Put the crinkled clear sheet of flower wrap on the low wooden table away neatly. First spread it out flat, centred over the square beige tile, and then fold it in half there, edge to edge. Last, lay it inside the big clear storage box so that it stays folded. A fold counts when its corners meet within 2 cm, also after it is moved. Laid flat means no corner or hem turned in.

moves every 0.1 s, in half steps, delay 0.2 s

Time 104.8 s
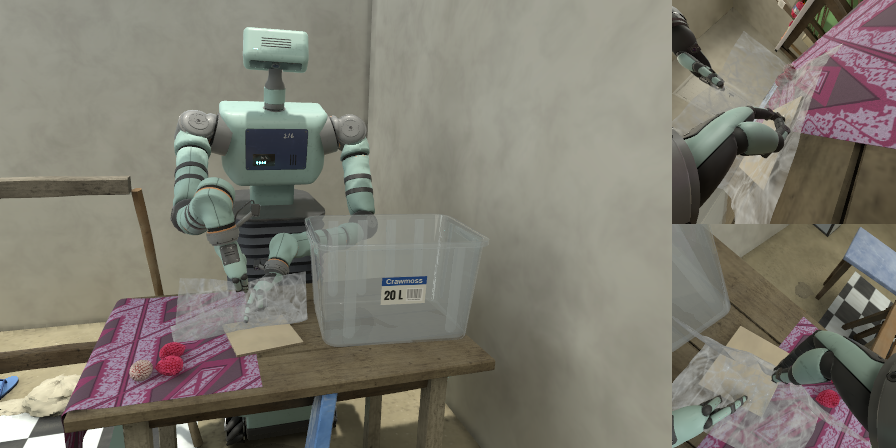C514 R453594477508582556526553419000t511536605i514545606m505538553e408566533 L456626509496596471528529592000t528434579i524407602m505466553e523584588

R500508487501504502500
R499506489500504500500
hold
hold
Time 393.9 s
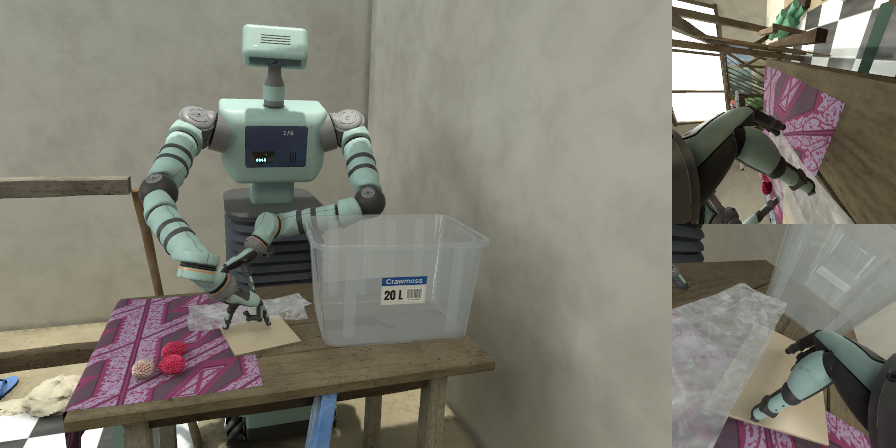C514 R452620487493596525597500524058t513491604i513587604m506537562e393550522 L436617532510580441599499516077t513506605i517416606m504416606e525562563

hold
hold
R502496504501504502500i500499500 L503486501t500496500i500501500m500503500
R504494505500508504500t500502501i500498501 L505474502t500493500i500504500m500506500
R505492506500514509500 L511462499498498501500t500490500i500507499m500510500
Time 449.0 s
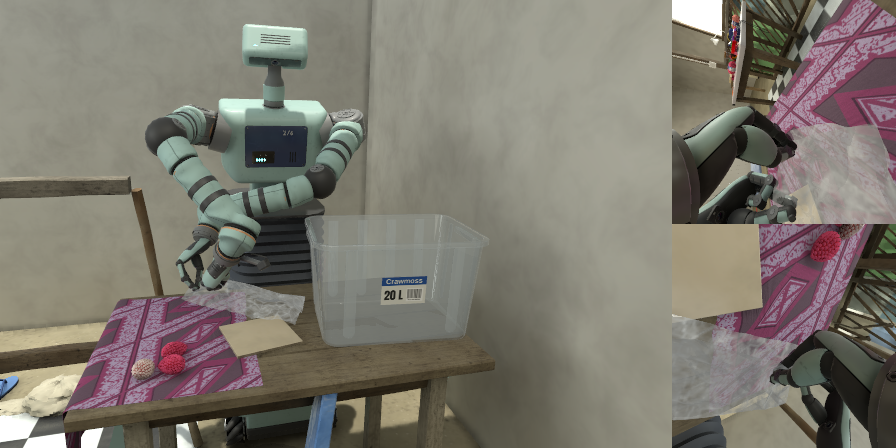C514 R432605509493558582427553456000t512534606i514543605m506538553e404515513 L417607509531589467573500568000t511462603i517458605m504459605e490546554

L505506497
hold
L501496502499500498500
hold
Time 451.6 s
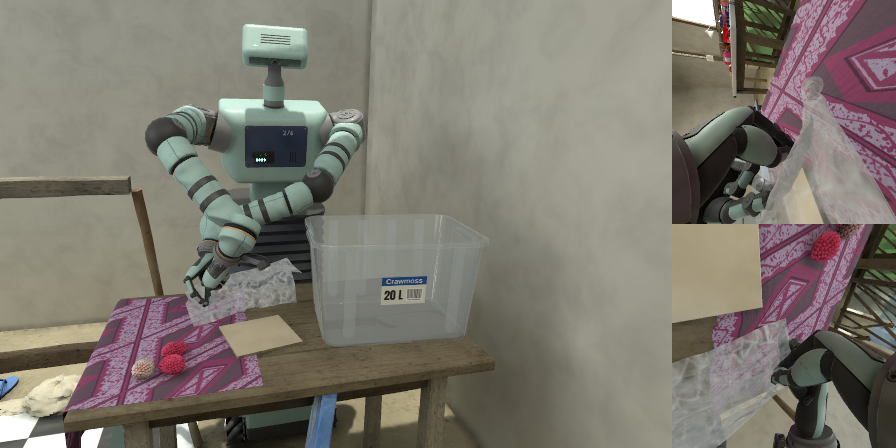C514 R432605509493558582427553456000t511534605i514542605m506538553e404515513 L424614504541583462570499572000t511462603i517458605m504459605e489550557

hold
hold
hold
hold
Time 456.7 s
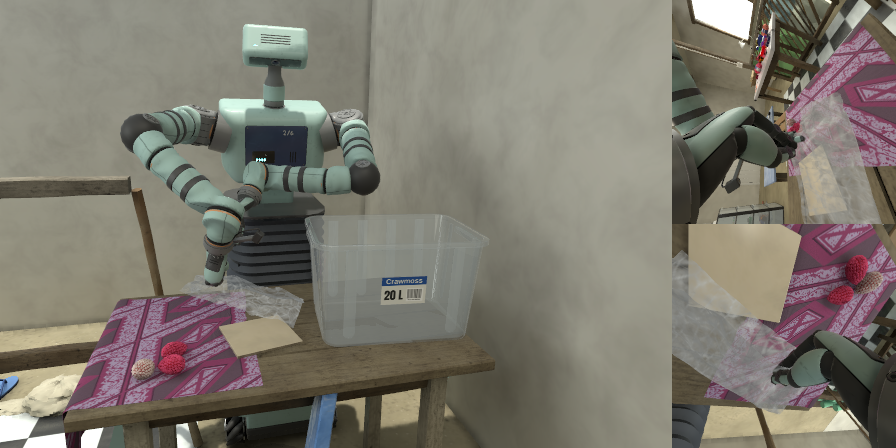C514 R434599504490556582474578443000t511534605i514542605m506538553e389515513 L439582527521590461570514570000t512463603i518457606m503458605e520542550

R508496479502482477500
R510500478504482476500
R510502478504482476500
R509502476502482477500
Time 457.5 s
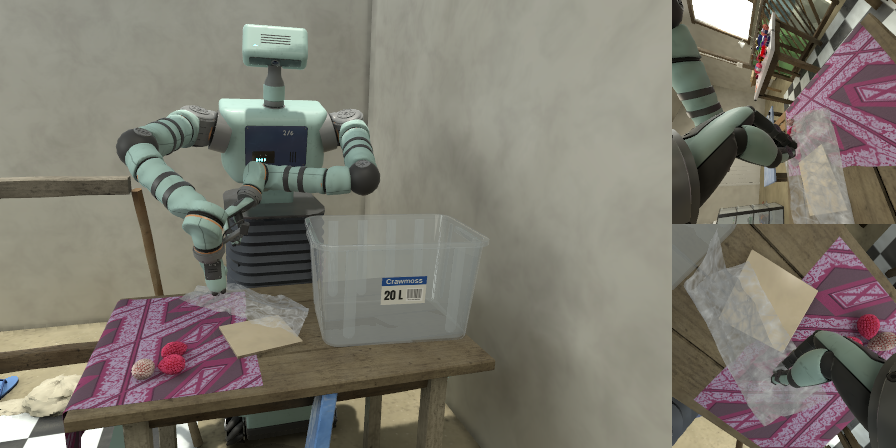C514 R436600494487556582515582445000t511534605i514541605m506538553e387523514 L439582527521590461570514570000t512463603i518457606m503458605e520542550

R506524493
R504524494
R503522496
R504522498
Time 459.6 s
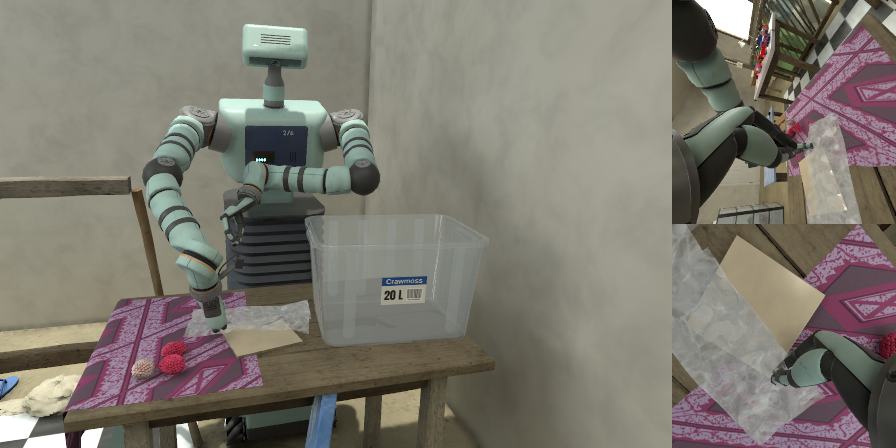C514 R436618488486557581523582447000t511534605i514541605m506538553e398539518 L439582527521590461570514570000t512463603i518457606m503458605e520542550

R496486511t502498499i499505500m500499506
R497488508t501491499i498513500m500500507
R500492504t502489499i498513500
Rm500500505
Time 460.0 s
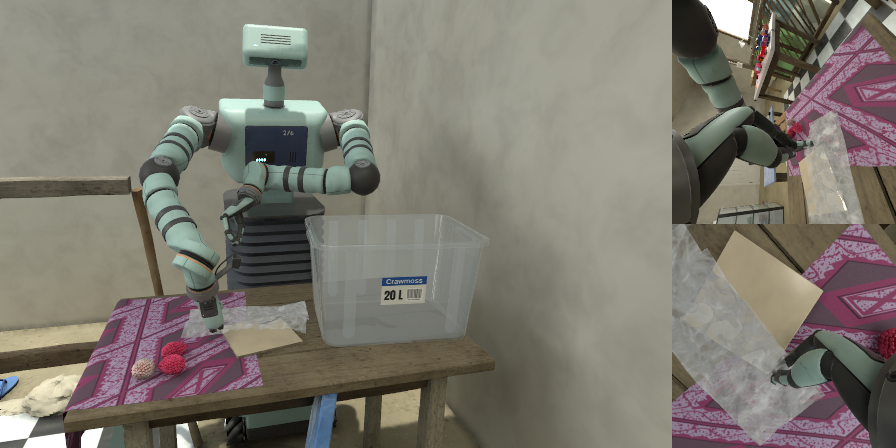C514 R435618488486557581523581447000t511533605i514544605m506537556e396538517 L439582527521590461570514570000t512463603i518457606m503458605e520542550

Rt500496500i499504500
R503494496m499500501
R505494491497502499500m499500500
R508494489495502498500
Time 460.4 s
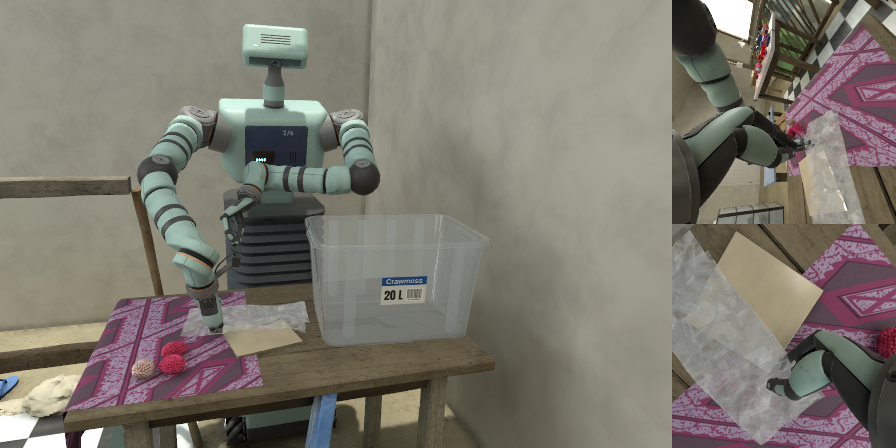C514 R435617488486557581523582447009t513524604i513555605m506537562e396538517 L439582527521590461570514570000t512463603i518457606m503458605e520542550

R509494487495502498500t500499500
R508494485495504498500
R509494487495504498500
R507494488495502498500
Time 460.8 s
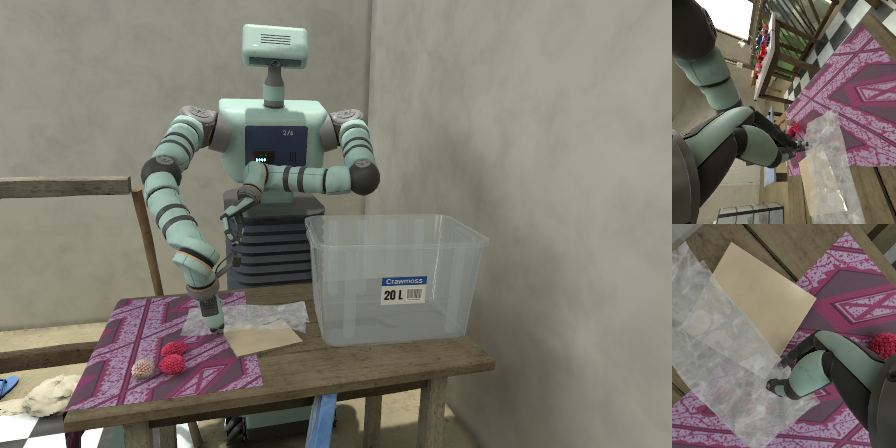C514 R437617484489559580523580444010t513523605i513555605m505537562e399538517 L439582527521590461570514570000t512463603i518457606m503458605e520542550

R507494490495502498500
hold
R501494502
hold
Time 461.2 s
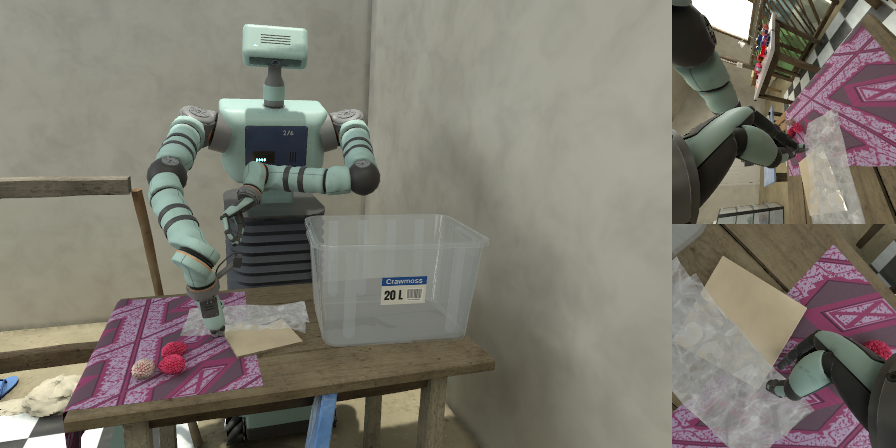C514 R438617481491562578523577441010t512523605i513555605m505537562e401539518 L439582527521590461570514570000t512463603i518457606m503458605e520542550

hold
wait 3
R499494507
hold
R500496504
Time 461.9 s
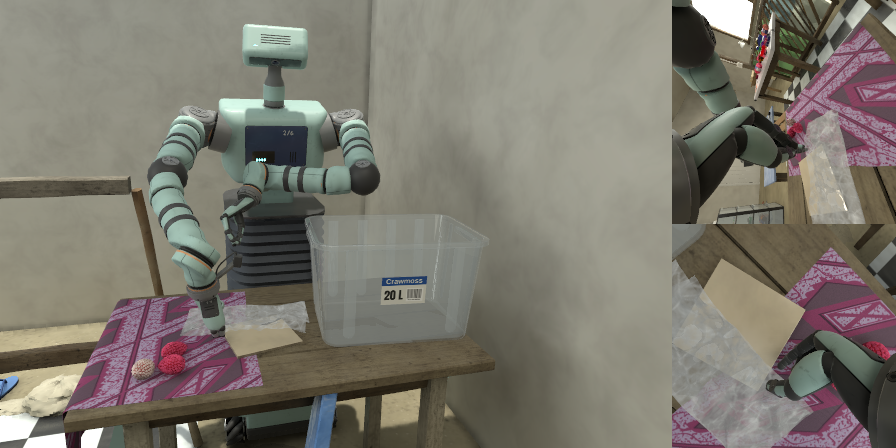C514 R438617481491562578523577441010t512523605i513555605m505537562e401538517 L439582527521590461570514570000t512463603i518457606m503458605e520542550

hold
hold
R506494504500502500500
R514492507499508498500
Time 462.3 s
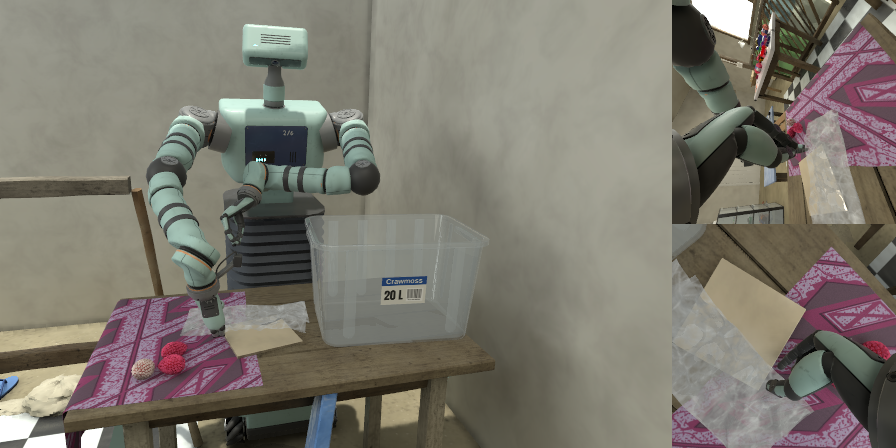C514 R438617481491562578523577441010t512523605i513555605m505537562e401538517 L439582527521590461570514570000t512463603i518457606m503458605e520542550

R528492507497516495500
R539490508496522491500
R551492509496524491500
R557494513496524491500
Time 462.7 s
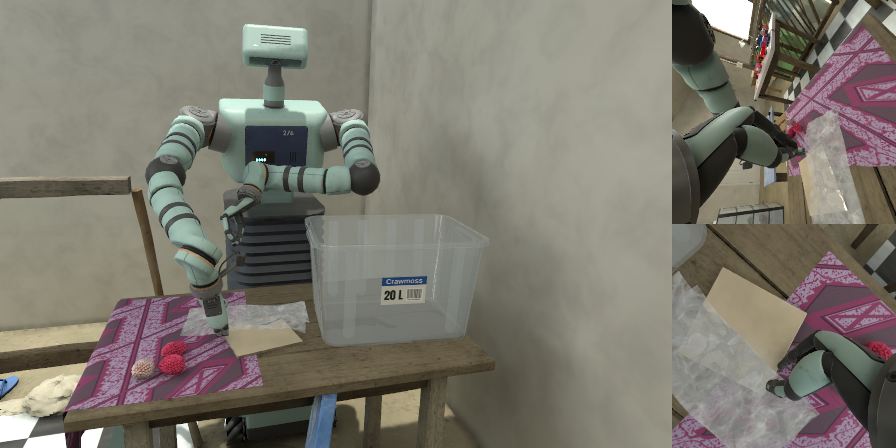C514 R443616482499563578520576438010t512523605i513555605m505537562e399538517 L439582527521590461570514570000t512463603i518457606m503458605e520542550

R561498518498520492500e520500500
R561502518499516494500
R561502518497512495500
R558502519498510496500
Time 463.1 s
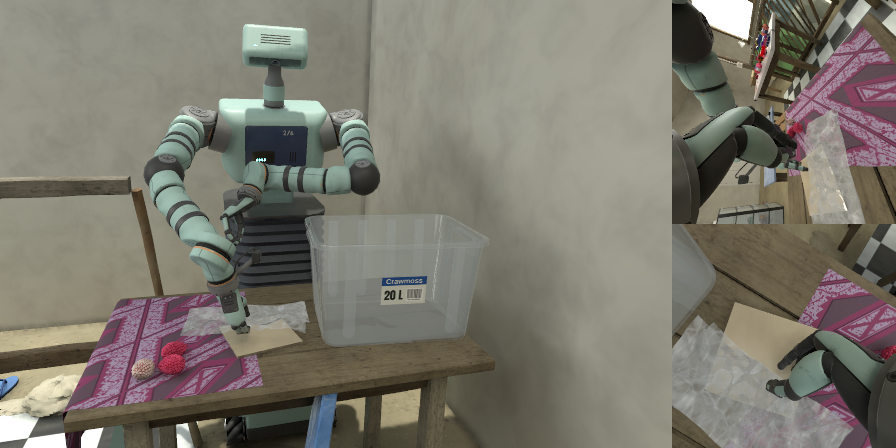C514 R456616484516564575514574434010t512523605i513555605m505537562e402537517 L439582527521590461570514570000t512463603i518457606m503458605e520542550

R545502516498508496500
R527500511499506498500
R514498507
hold
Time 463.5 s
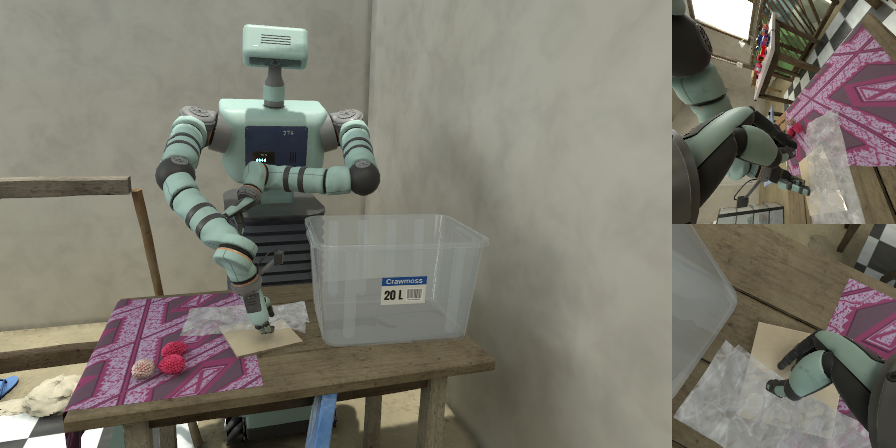C514 R468617487522564573512573432010t512523605i513555605m505537562e407539518 L439582527521590461570514570000t512463603i518457606m503458605e520542550

hold
hold
R496496511
R494498520
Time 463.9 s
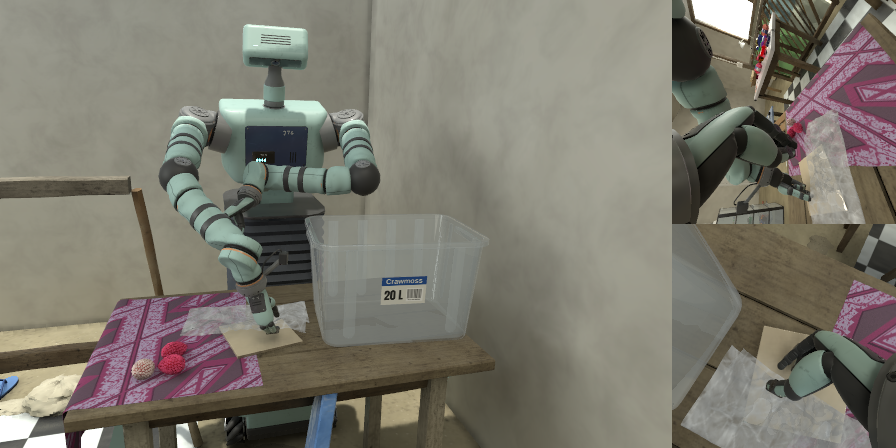C514 R469617487523564573511573433010t512523605i513555605m505537562e408539518 L439582527521590461570514570000t512463603i518457606m503458605e520542550

R491498524
R490496527
R492496526
R492496521
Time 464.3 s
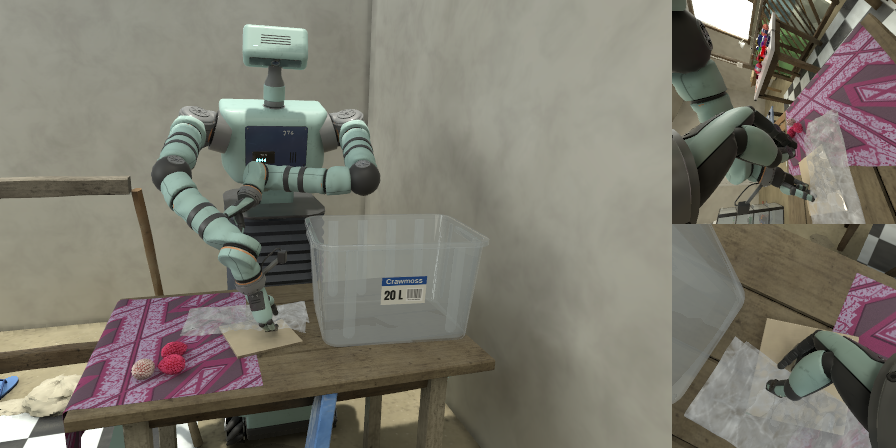C514 R467618491523564573511573432010t512523605i513555605m505537562e402537517 L439582527521590461570514570000t512463603i518457606m503458605e520542550

R495496513
hold
hold
Rt500503500i500498500
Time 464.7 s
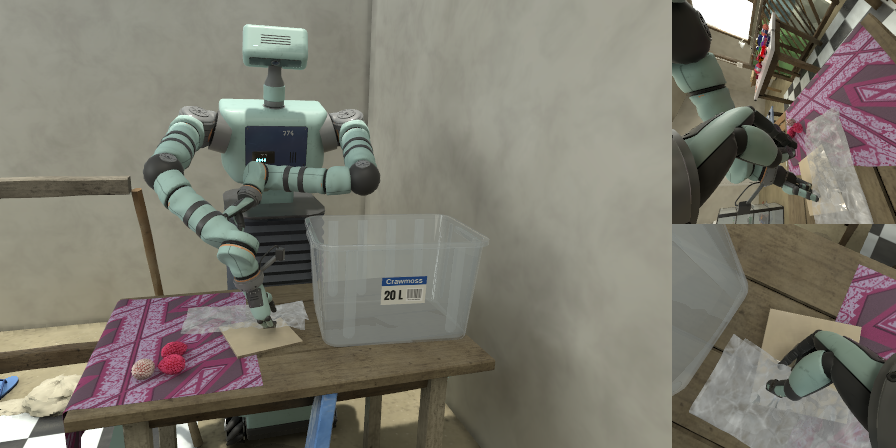C514 R466618494523564573511573432010t512523605i513555605m505537562e399536517 L439582527521590461570514570000t512463603i518457606m503458605e520542550

Rt500506500i500496500
hold
Rt500505500i500496500
Rt500505500i500496500
Rt500505500i500496500
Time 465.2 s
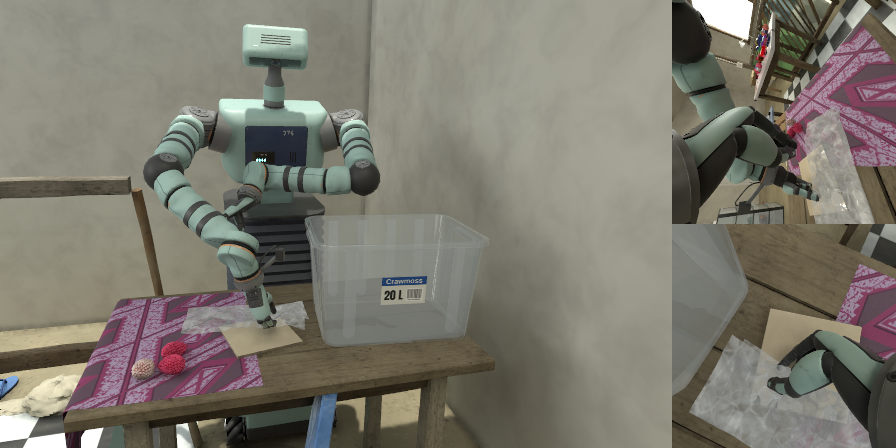C514 R466618494523564573511573432004t513528605i513552605m505537562e400537517 L439582527521590461570514570000t512463603i518457606m503458605e520542550

Rt500505500i501496500
Rt500505500i501495500
Rt500505500i501495500
Rt500505500i500495500
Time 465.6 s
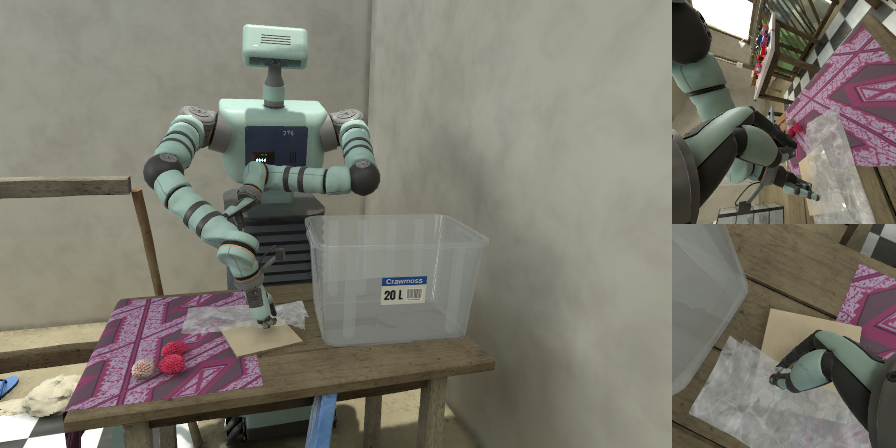C514 R466618494523564573511573433000t513533605i513548605m505537562e400537517 L439582527521590461570514570000t512463603i518457606m503458605e520542550

Rt500507499i501494499
Ri501493498
Rt500509497i501492497
Rt501513496i502487496m501500498
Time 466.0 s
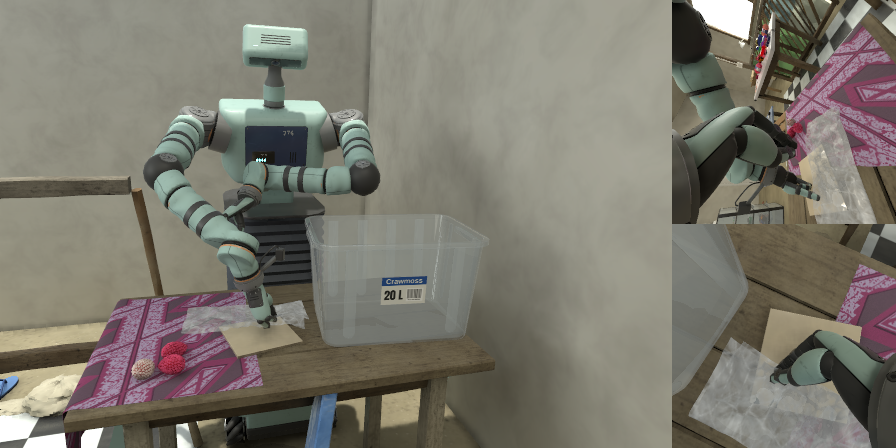C514 R466618494523564573511573433000t513534606i514546606m505537562e400537517 L439582527521590461570514570000t512463603i518457606m503458605e520542550

Rt501516495i503483494m501500497
R501498502
Rm500500497
hold
Rm500500497
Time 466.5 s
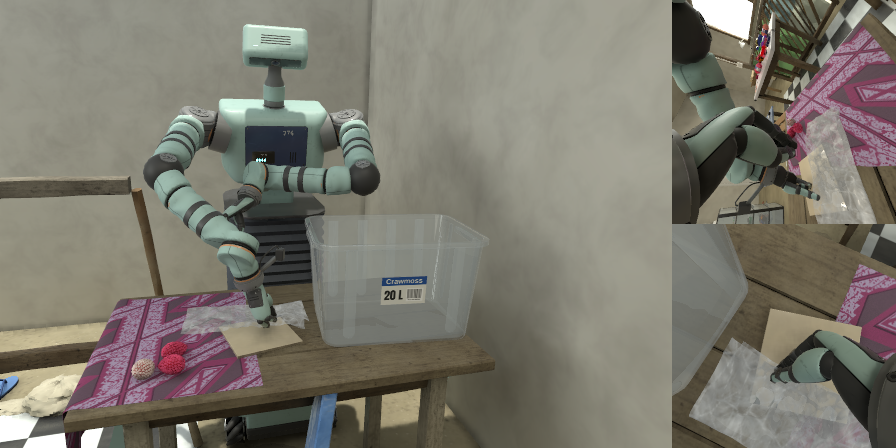C514 R466618494523564573511573433000t512535606i513546606m506537559e400537517 L439582527521590461570514570000t512463603i518457606m503458605e520542550

hold
Rm500500497
R501496502 L504502503499500503500
Rm500500498 L508510503499502503500
Rm500500498 L517526503498506505500
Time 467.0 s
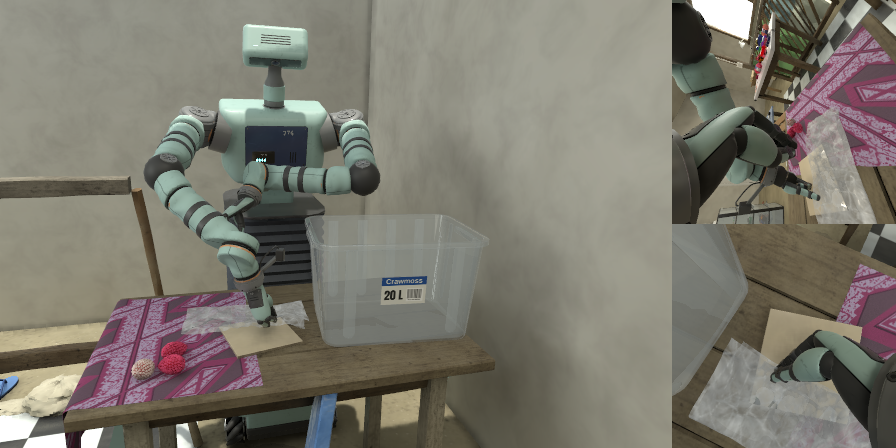C514 R466618494523564573511573433000t512535606i513546606m505537556e400537517 L439582527521590461570514570000t512463603i518457606m503458605e520542550

Rm500500498 L529544504496510511500
L537560505496512515500e564514523
L544572504495514518500e569514530
Rm500500499 L544572504494514516500e565518531
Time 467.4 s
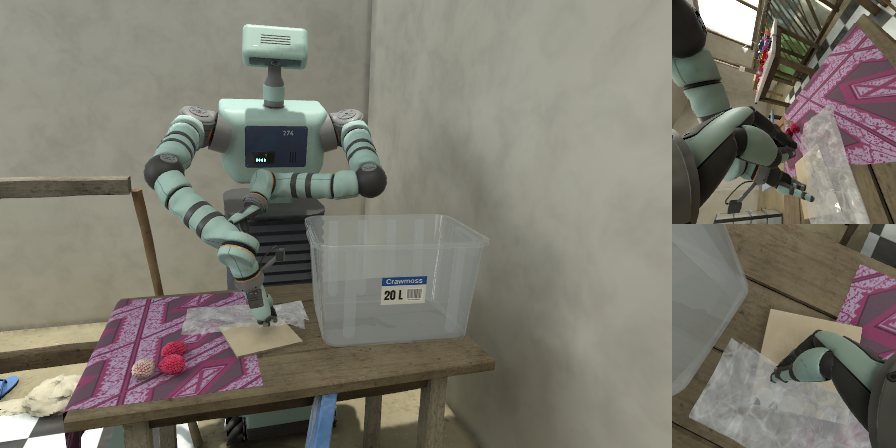C514 R466618494523564573511573432000t512535606i514546606m505538554e400537517 L443590527513590458573520566000t512463603i518457606m503458605e530546554

L539566504496514515500e555518532
L532556503497512512500e540516528
L525546502497508508500e525514521
L519538498498504505500
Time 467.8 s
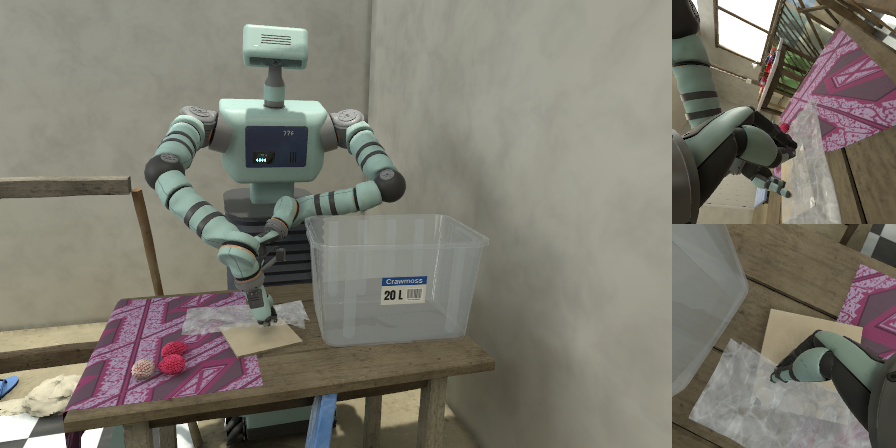C514 R466618494523564573511573432000t513535606i514546606m505538553e400537517 L451606527498589454576531557000t512463603i518457606m503458605e541550560

L515534495
Rt501514496i502485495 L514534493498502501500
R497498504t501503499i501495498m500499504 L513536494
R498498505t500492500i499506500m500497505 L511532495
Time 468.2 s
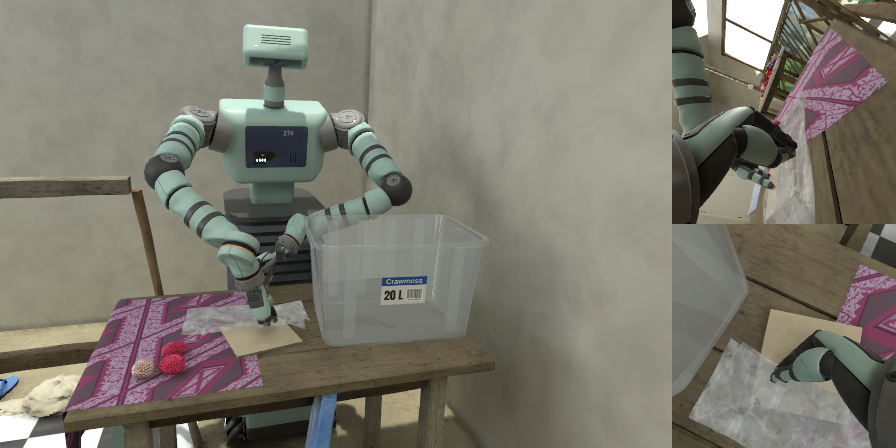C514 R466618494523564573511573432000t512535606i514546606m505538553e400537517 L455615526494588453577534554000t512463603i518457606m503458605e544553564

R500498504t500489499i499509499m500499505 L509524496t500499499i500501499e497506504
Rt500488498i499510499m500501504 L505514497
Rt500493499i500506500m500501504 Li500501499
R498496505i500502500m500500504 L501498502t501499500
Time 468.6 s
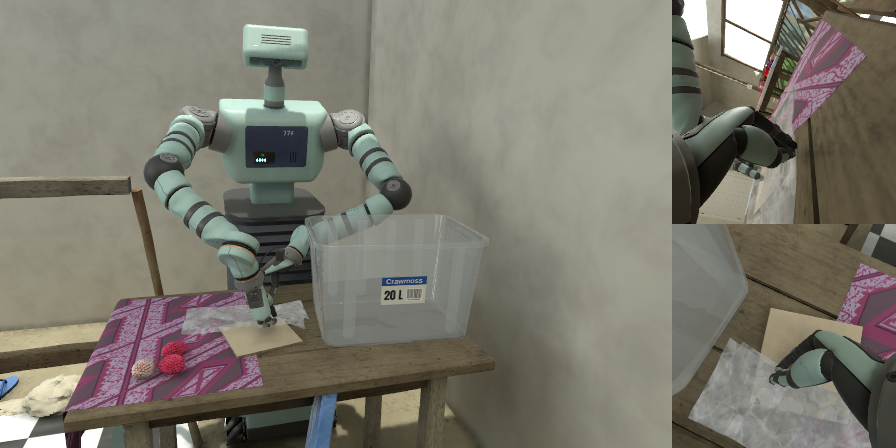C514 R466618494523564573511573432002t513529605i513551605m505536558e400537517 L458622525493588453577535553000t512464603i518457606m503459605e544556566

R498496510m500500502 Lt501495499i499504499m500502499
R497496512m500500501 Lt502491498i499507498m500504498
R496496515 Li499507497
R495496518
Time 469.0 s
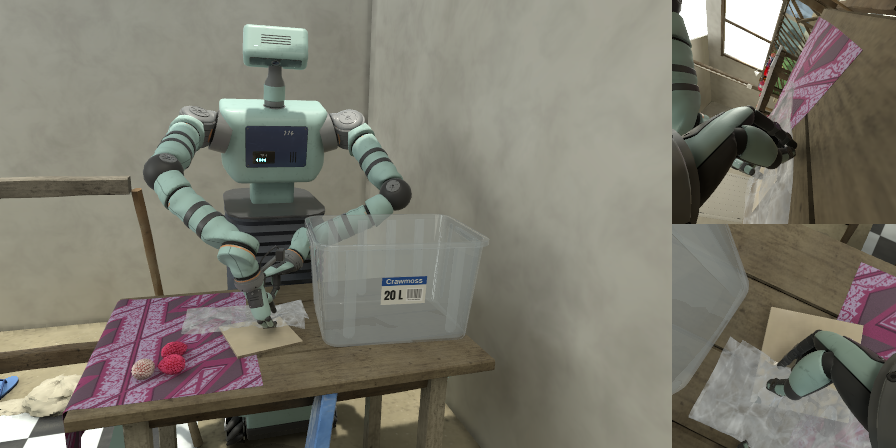C514 R466618495523564573511573432009t513524605i513555605m505537562e399536517 L458622525493588453577535553000t512463603i518457606m503459605e544556566

R494498516 Li498507497m501503498
R496498511
hold
hold
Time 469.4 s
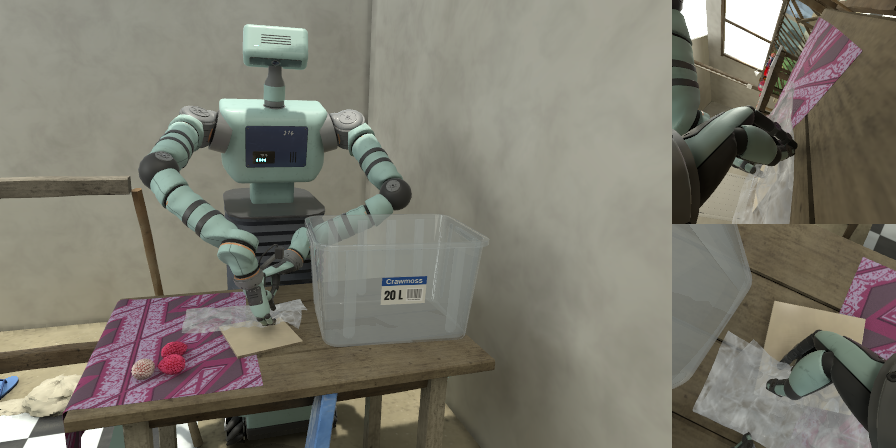C514 R465618498523564573511573432009t513524605i513555605m505536562e396536516 L458622525493588453577535553000t512461603i518457605m503460605e544556566

Rt500503500i500498500
Rt500506500i500496500
Ri500496500
Rt500505500i500495500
Rt500505500i501495500
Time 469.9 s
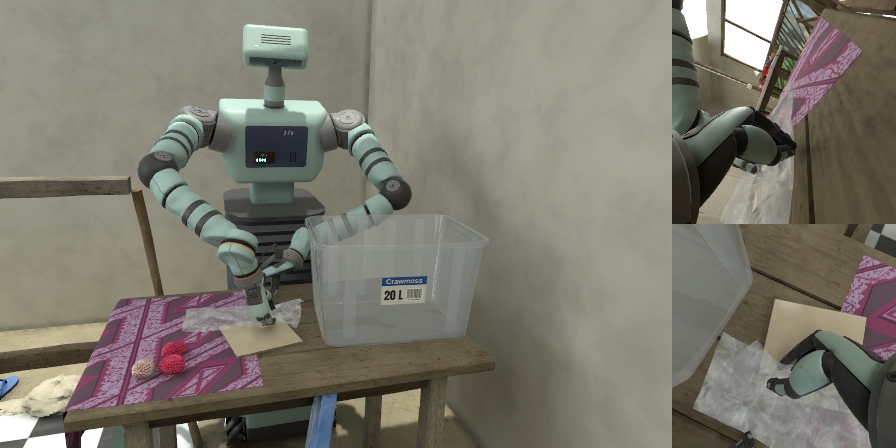C514 R465618498523564573511573432005t513527605i513553605m505536562e396536516 L458622525493588453577535553000t512461603i518457606m504460605e544556566

Rt500505500i501495500
Rt500505500i501494500
Rt500505500i501494500
Rt500506500i501493499
